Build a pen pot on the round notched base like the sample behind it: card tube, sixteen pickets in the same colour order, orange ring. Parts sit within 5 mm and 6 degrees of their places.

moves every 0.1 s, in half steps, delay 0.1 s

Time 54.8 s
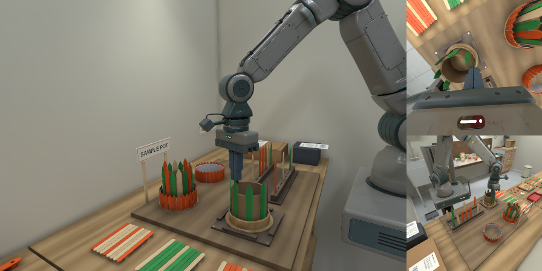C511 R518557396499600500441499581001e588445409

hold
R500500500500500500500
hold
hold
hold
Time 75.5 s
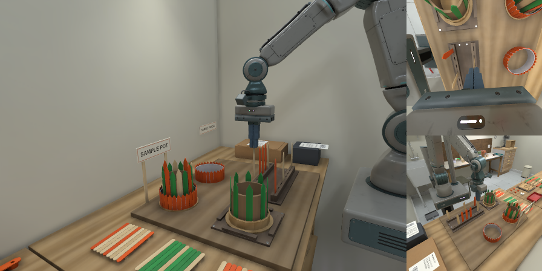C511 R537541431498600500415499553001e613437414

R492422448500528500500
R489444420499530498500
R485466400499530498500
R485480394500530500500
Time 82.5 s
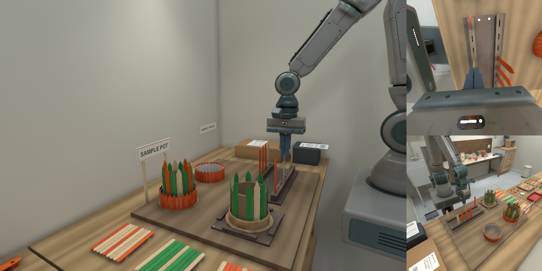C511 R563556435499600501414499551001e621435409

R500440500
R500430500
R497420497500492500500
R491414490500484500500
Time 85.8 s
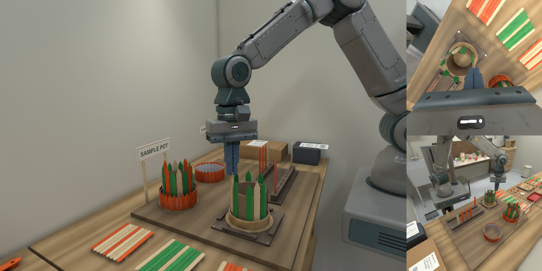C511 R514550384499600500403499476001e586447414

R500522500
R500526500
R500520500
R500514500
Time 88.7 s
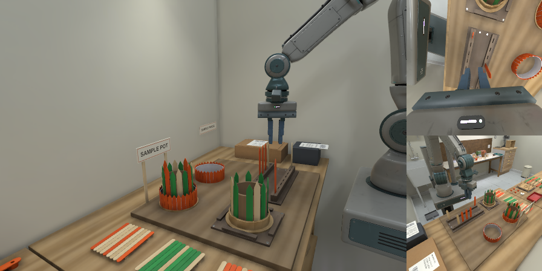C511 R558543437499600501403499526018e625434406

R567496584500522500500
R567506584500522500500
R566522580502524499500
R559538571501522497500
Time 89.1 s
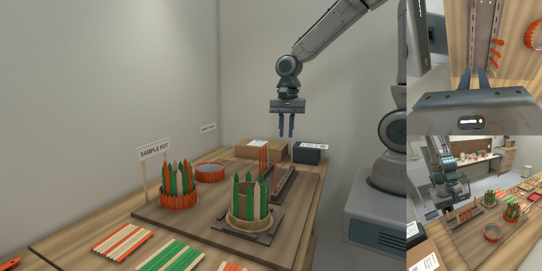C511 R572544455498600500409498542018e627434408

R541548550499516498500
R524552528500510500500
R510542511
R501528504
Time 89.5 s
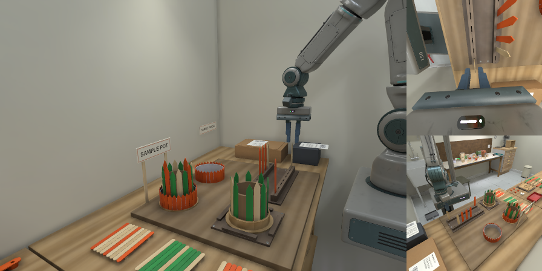C511 R580554465499600500414499552018e623435417

hold
R499504498
hold
hold
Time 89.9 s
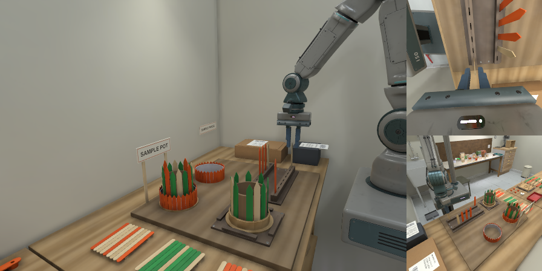C511 R580556465499600501414499551018e623435418

hold
R500500500500500500482
hold
hold
hold
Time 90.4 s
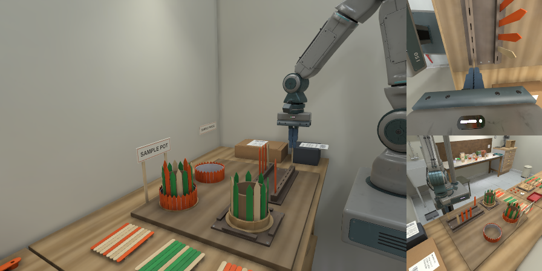C511 R580556465499600501414499551001e623435418

hold
hold
R500478500
R501456497
R508442485500496500500
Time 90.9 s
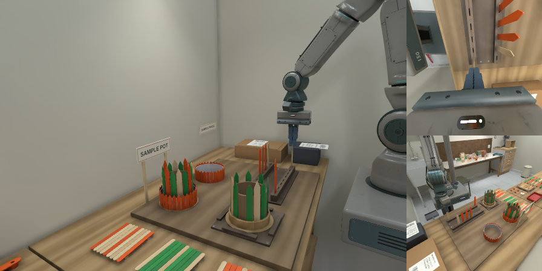C511 R580552465499600501414499552001e624435415

R509442468500492500500
R499450439500484500500
R486464412500476500500
R468480401500472500500
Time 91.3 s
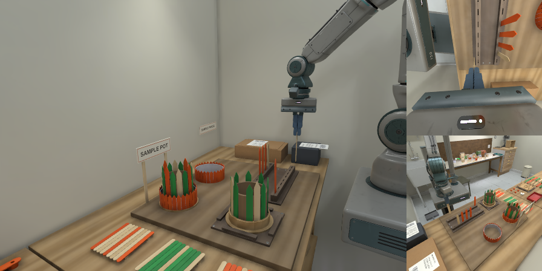C511 R580541452499600501409498541001e632434399

R454490403500472500500
R447496406497472499500
R445498406497474499500
R443498407498472501500
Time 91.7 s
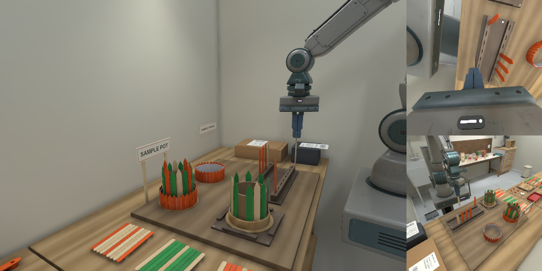C511 R569540432499600501402499522001e634434395

R441498408498472501500
R441498408498472501500
R441500408498472501500
R439500408500472500500
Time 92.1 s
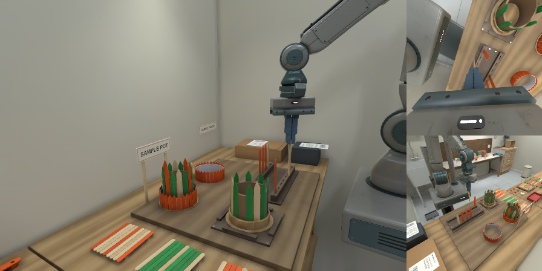C511 R557539412499600500400499501001e631434397

R437502409498472501500
R431506415498472501500
R430514426499474503500
R440526450499482503500e421518549
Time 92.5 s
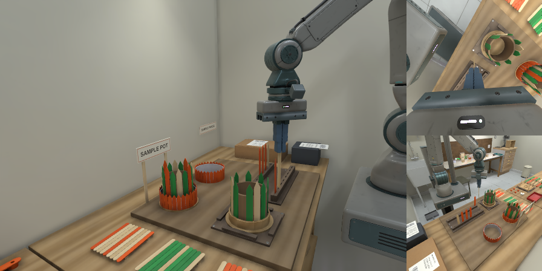C511 R543541393499600500402499481001e617435406

R455536472498490501500
R476532491
R491524497
R500512500501500502500
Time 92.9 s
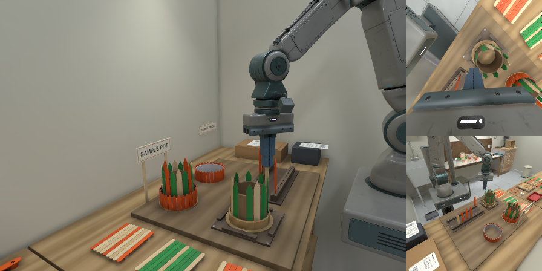C511 R537547390499600499403499476001e606438412

hold
hold
R500500500
hold
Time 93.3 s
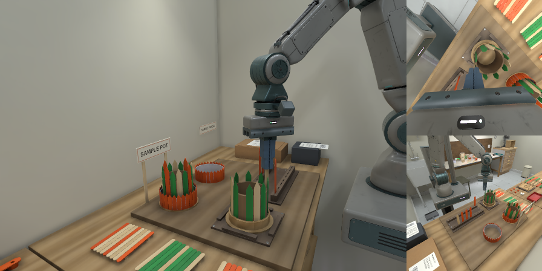C511 R537548390499600499403499476001e606438412

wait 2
R499502498
R497508497
R496514499
R498518501
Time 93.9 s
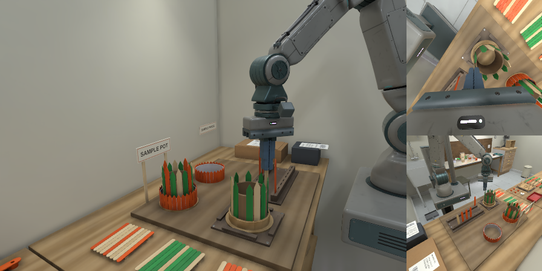C511 R536549389499600499403499476001e604439413

R500522500
R500524500
R500522500
R500514500
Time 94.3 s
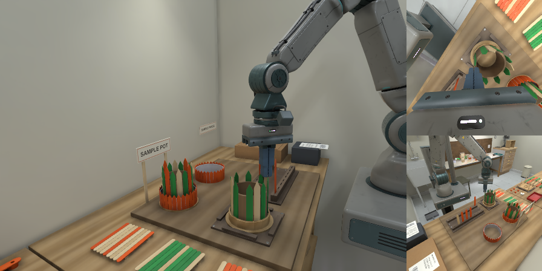C511 R536554389499600499403499476001e601440414

R500506500
R500502500
hold
hold
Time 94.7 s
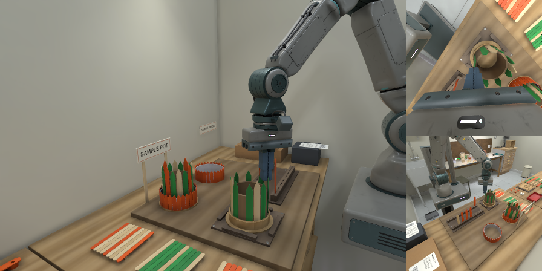C511 R536556389499600499403499476001e600440414

hold
hold
R500500500500500500517
hold
hold
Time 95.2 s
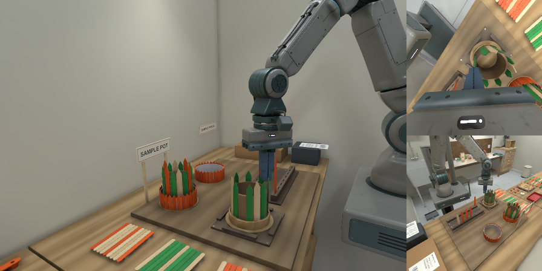C511 R536556389499600499403499476018e600441414

hold
hold
hold
R500478500
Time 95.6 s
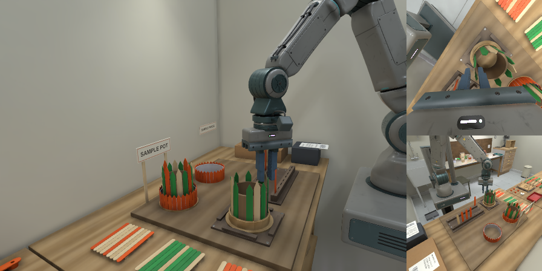C511 R536556389499600499403499476018e600441414

R502458506
R512456536500508500500
R521468573500518500500
R528480594500524500500
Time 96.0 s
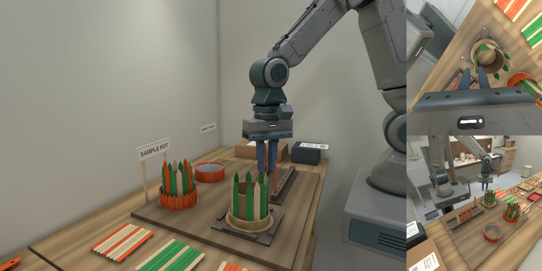C511 R537548394499600499402499480018e609437412

R531486602500528500500
R531490603500530500500
R530490606502530499500
R529492604502530499500
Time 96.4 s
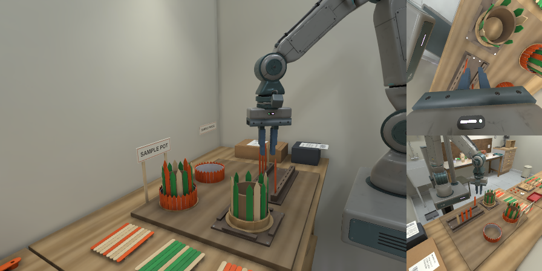C511 R544545416498600499400498501018e617435411

R529492604499530498500
R532490605499530498500
R532490605502530499500
R529494604503530501500
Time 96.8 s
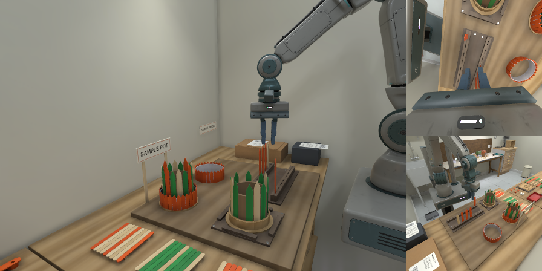C511 R550543439499600500403499523018e620435413

R529502602502530499500
R528520600502530499500
R526536593502528499500
R519550565500520500500
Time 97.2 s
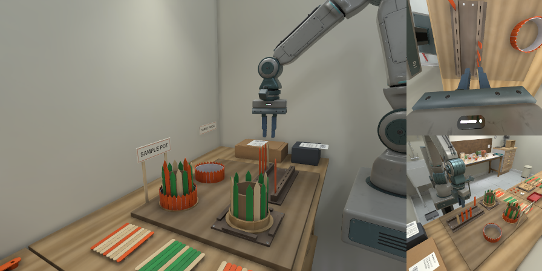C511 R557545461499600501410499544018e618437422

R512554536500512500500
R504542513
R501526502502502499500
R500512500
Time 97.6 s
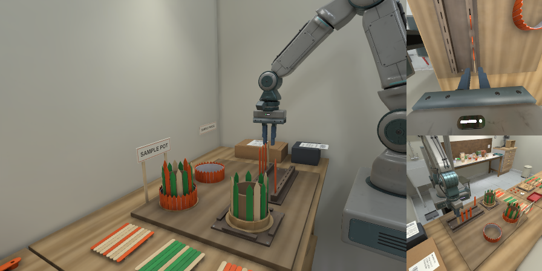C511 R559555468499600501414499551018e614440429

hold
hold
hold
hold
R500500500500500500482
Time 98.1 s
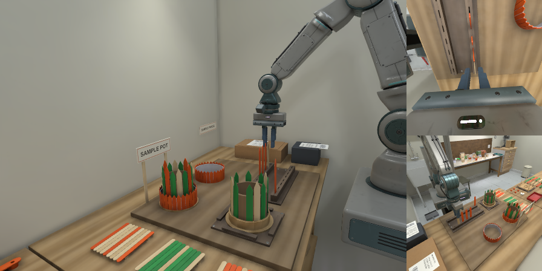C511 R559556468499600501414499551018e614440429

hold
hold
hold
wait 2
R500480500
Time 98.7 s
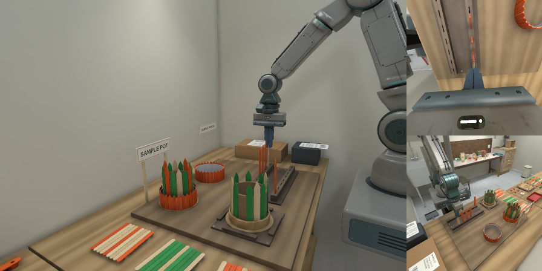C511 R559556468499600501414499551001e614440429

R501460497
R506446487500502500500
R510444474500506500500
R504448448500516500500
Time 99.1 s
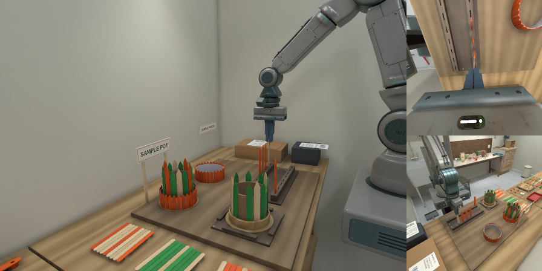C511 R560548466499600501415499552001e619437422

R494458422500524500500
R477468409500528500500
R464476409500528500500
R457484411497528499500
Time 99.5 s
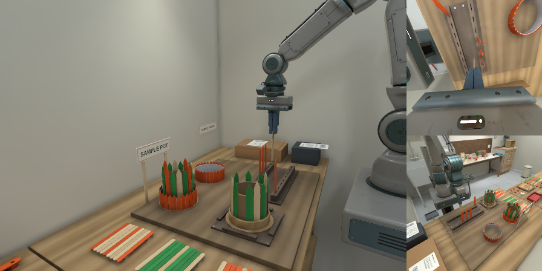C511 R557539450499600502425498567001e623435410

R452488410497530499500
R450488411498530501500
R448488412500528500500
R446490412500528500500
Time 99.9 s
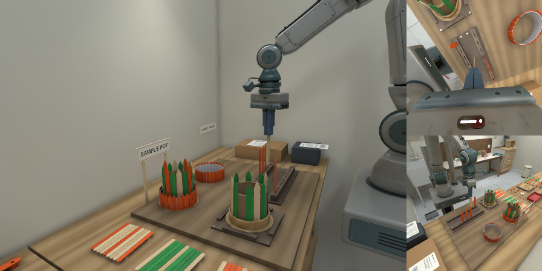C511 R546536430499600501441499581001e620435409

R445494413498530501500
R443502415498530501500
R441510420501530502500
R435524429501530502500
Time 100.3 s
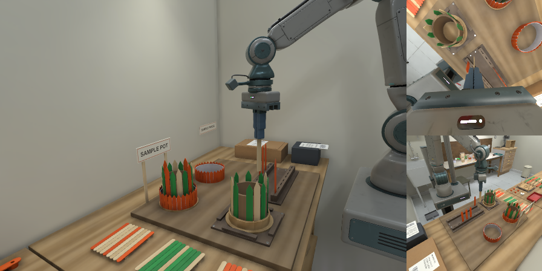C511 R534536412500600501460499592001e611437412

R437536436498528501500
R452544457498518501500
R473544475498508501500
R490534489
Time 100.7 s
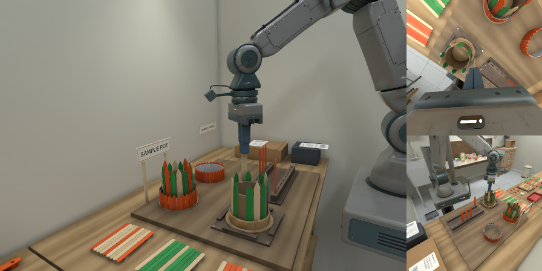C511 R523544400500600500475500597001e597442415

R497524497
R502512499501500502500
hold
hold
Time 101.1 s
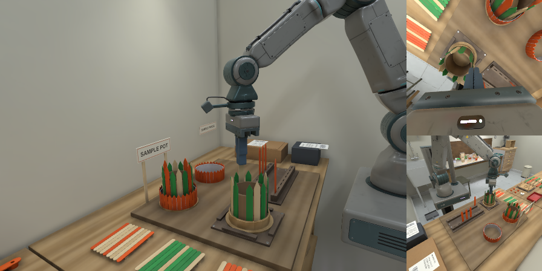C511 R522548399499600500476500597001e596442415

hold
hold
R500500500
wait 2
R501502496
R502506493
